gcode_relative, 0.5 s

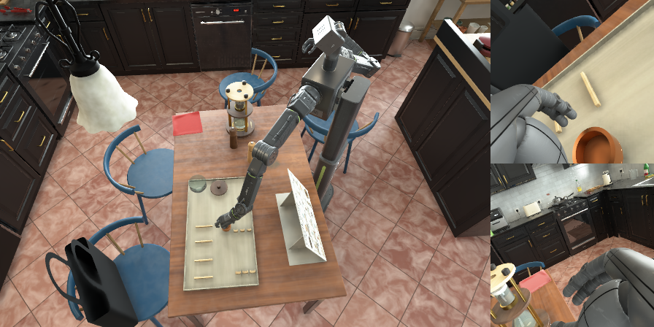R 300 -341 449, 8 86 -50, 100 -9 0, 27, tips 13 20 105, 18 59 106, 3 59 106, -11 60 102, -23 61 92. L 172 743 76, 1 0 -100, -71 -71 0, 67, tips 12 1 105, 20 -79 106, 5 -79 105, -8 -34 56, -18 -33 50. Base. Camera -268 1220 1516, 32 -49 -81, -84 -55 0

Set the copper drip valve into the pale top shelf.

T2 G91 G1 X1.4 Y-1.2 Z0.5
